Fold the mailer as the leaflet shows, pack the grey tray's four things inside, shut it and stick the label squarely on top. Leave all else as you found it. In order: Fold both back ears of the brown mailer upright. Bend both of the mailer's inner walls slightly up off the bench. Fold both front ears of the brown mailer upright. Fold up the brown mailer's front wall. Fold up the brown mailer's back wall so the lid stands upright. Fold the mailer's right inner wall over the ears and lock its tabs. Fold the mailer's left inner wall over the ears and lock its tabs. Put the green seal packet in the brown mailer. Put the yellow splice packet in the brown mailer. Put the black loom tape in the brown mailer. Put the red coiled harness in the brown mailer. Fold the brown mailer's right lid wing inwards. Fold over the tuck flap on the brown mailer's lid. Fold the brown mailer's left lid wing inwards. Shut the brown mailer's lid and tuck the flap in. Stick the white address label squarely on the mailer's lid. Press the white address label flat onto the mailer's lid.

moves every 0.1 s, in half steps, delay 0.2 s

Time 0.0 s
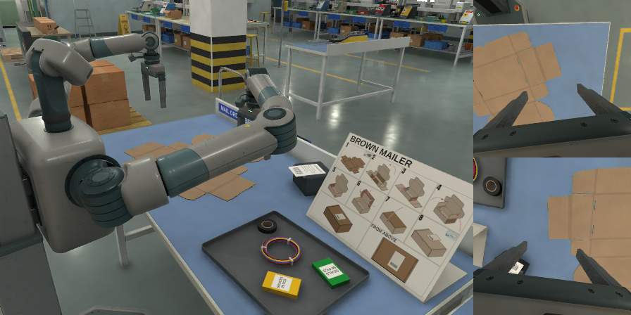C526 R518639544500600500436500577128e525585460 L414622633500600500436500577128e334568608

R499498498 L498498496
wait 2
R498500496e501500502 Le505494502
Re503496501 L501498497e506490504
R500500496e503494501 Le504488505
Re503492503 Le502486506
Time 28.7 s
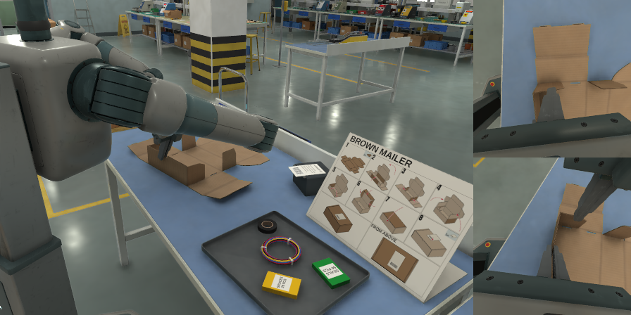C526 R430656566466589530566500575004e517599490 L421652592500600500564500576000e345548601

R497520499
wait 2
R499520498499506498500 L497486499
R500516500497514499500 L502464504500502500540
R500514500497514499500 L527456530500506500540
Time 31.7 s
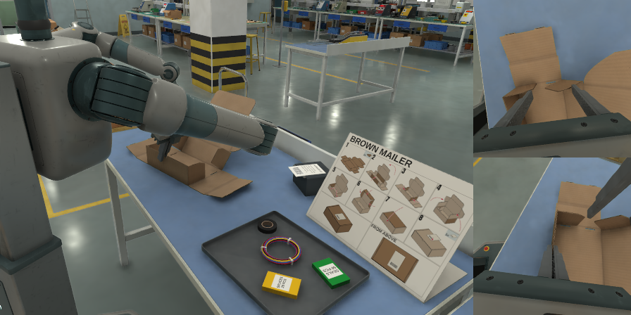C526 R429657566467589532570500572003e516601489 L435648606499600499571501570098e357548600

L465524467491500510500
L471526473494500507500e498514501
L479528481497500503500e498512501
L484530487502498499500e492510501
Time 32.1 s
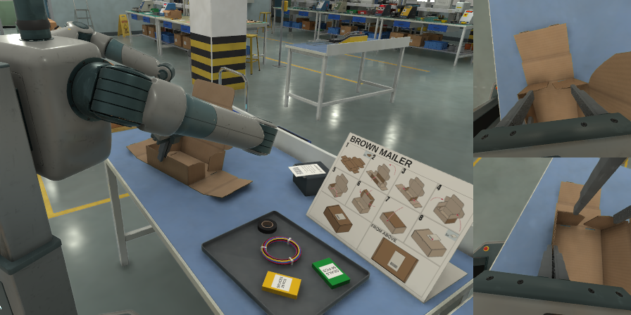C526 R429657566467589532570500572003e516601489 L428649599495600495571507570096e353549600

L490530491505498496500e492510501
L491528495503500497500
hold
hold
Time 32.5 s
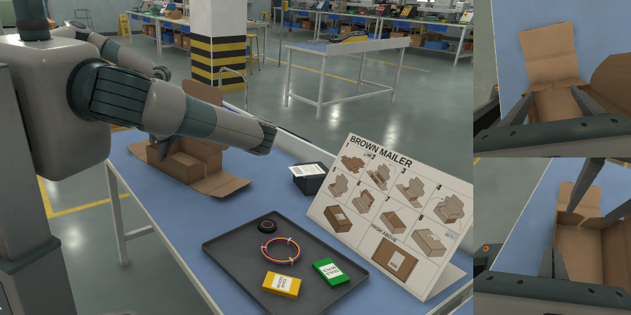C526 R429657566467589533570500572003e516601490 L426651597499600499571502570095e350548601

hold
R504502500
R504494500499504498533
hold
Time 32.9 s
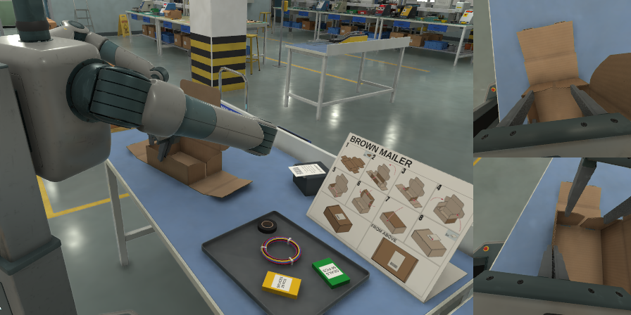C526 R429657566467589532570500572003e516601490 L426651597500600499571501570095e350548601

hold
R500496500
R500492500499498498500
R502460495493488488500
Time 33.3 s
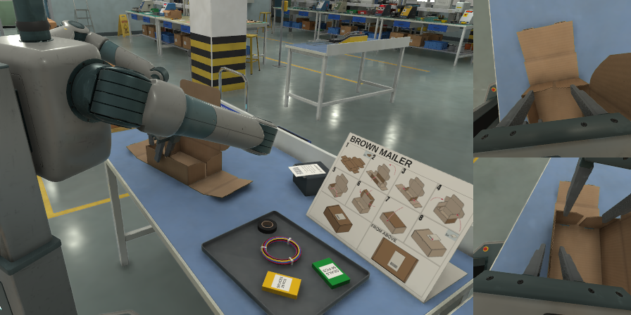C526 R430657566468589533571500570036e516600490 L426651597499600499571501570095e349548601

R510426487487474475500
R534420473489458468500
R563442454494446470500
R592470436500438474500
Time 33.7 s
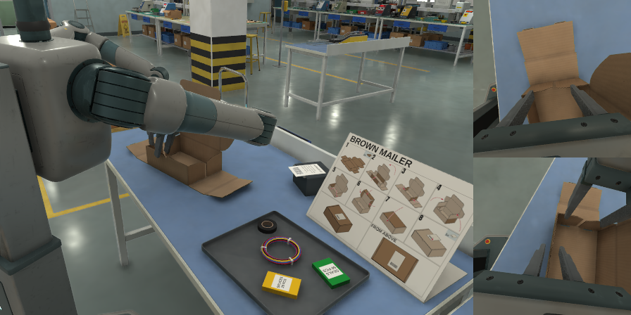C526 R431649565473592527564497576036e516595494 L426651597499600499571501570095e349548601

R610486426504432479500
R618496423507430480500
R618500425508430482500e573456405
R618500425508430482500
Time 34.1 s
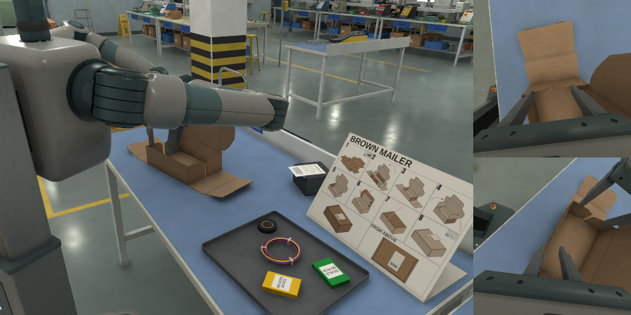C526 R448644553480596519527487595036e527581487 L426651597499600499572501570095e349548601

R618500425506430482464
R616508426505432481500
R615518427503434481500
R611532428502440484500
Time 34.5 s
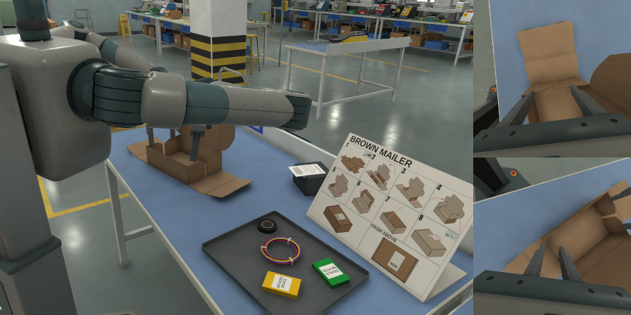C526 R466644542483597516491482598019e536575474 L426651597499600499572501570095e349548601

R609544429498444486500
R607552430498448486500
R608554431498448486500e520494414
R610556431498450486500e517492415
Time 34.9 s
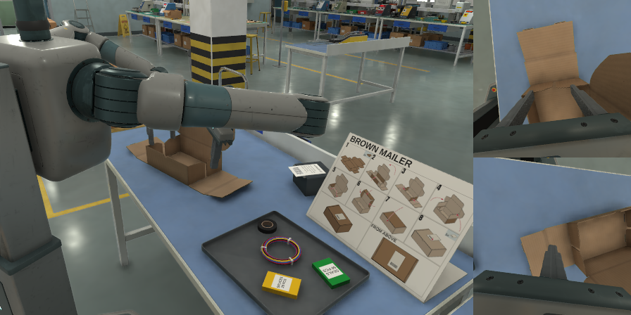C526 R487650529487599512453484587000e544573453 L426651597499600499572501570095e349548601

R603556436499452487500
R572564455499466492500
R536570477501482497500
R508566494503494501500
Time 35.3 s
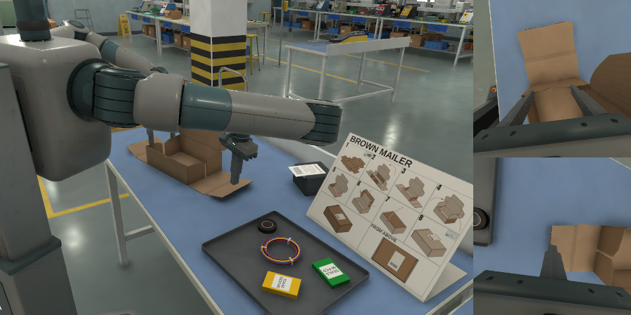C526 R502659519491599509432488572000e546572442 L426651597499600499572501570095e350548601

R499554503505498502500
R489534511508500508500
R484514518514500514500
R482490518520500522500
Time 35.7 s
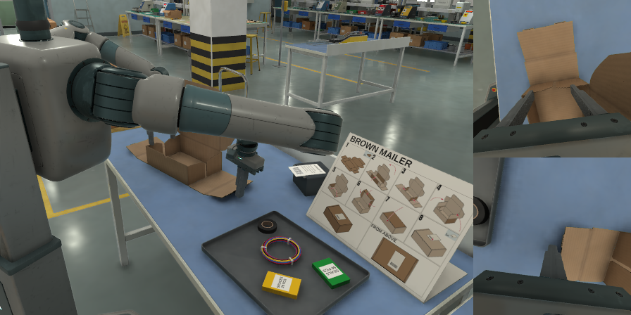C526 R505670518489599510429485568000e546577437 L426651597499600499572501570095e350548601

R485468515527500528500
R485452515529500529500
R482444518526500526500
R471450529
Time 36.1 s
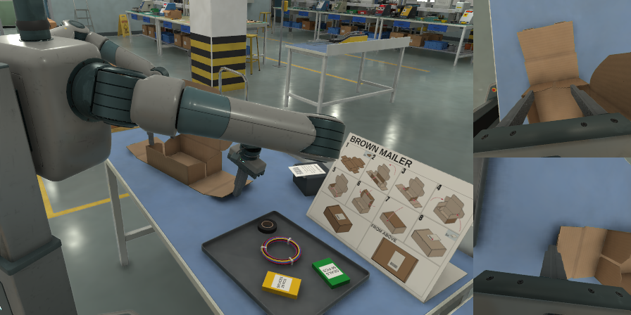C526 R502668520478595521431469566000e546578432 L426651597499600499572501570095e350548601

R459460541503500503500
R446474553492500490500e498496590
R440482559483500481500e494494626
R448472552480500478500
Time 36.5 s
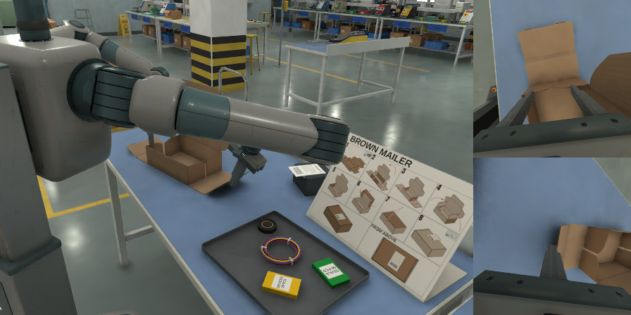C526 R498660524470591529434459563000e546576427 L426651597499600499571501570095e350548601

R459454541480500478514
R466438533478500479500
R465432532477500477530
R463434535474500474500
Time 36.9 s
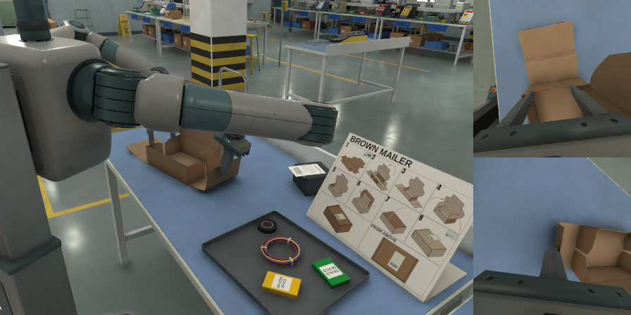C526 R490655532481596519430473567012e545574446 L426651597499600499571501570095e350548601

R459440541476500473516
R452450546480500478500
R448464552485500485511
R443482556
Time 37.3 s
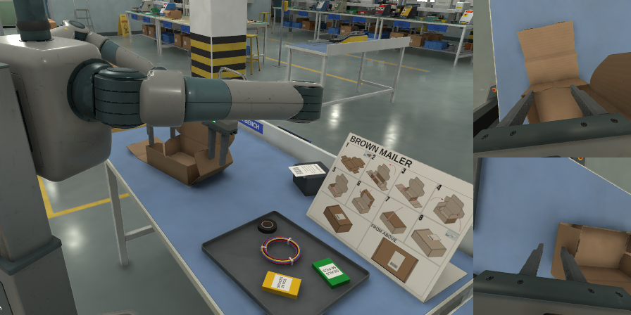C526 R483643539496600504428494569045e539565471 L426651597499600499571501570095e350548601

R441498557496500495506
R446514553e456508570
R456526544e464510554
R469536530499500498500e469520541
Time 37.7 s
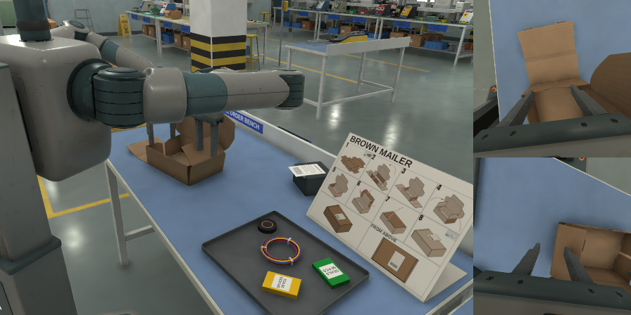C526 R474641547500600500428500569062e533564484 L426651597499600499571501570095e350548601

R480542519498500496500e477520529
R489544515501500491503e477524527
R494544516505500485500e477520527
R500548522512500478496e475520528
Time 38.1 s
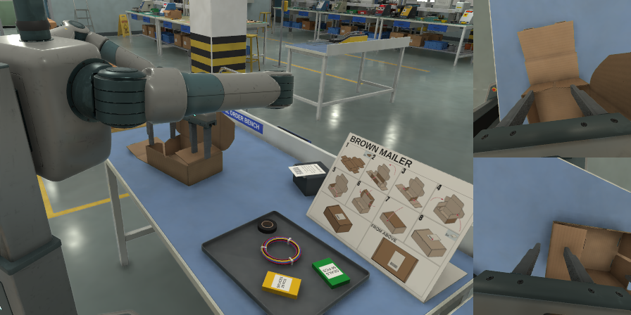C526 R469647552501600499428502569064e527566492 L426651597499600499571502570095e350548601

R507550527522500474486
R515548531530498468500
R523542529537498463500
R535538531543496458500
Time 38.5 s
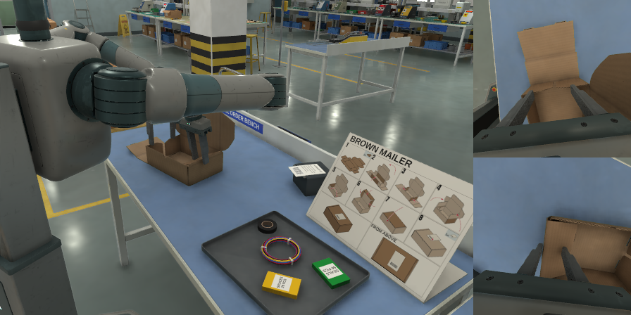C526 R469654555514599507428505569050e523569496 L426651597499600499571502570095e350548601

R540536533546496455495
R542532534546496455500
R542526533545498457495
R540520529541498459500
